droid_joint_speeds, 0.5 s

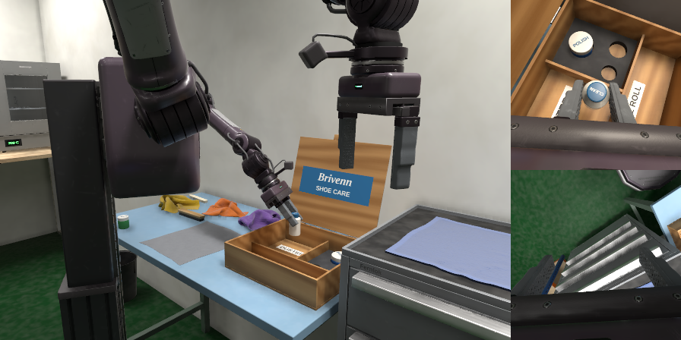R joints 21 140 -13 119 -77 47 110, 310 -438 422, 0 0 -100, 0 100 0, 110. L joints 88 65 -120 127 -21 -25 88, 443 116 144, 48 -44 -76, -68 -74 0, 32. Torso joints 795. Base. Camera 28 -846 523, 28 94 -21, 96 -29 0

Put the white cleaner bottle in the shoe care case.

[0.01, -0.01, -0.01, 0.01, 0.00, -0.01, 0.01, 0.00, -0.27, -0.63, 0.04, -0.45, 0.19, -0.15, 0.12, 0.76, 0.004, 0.000, 0.000, 0.000]
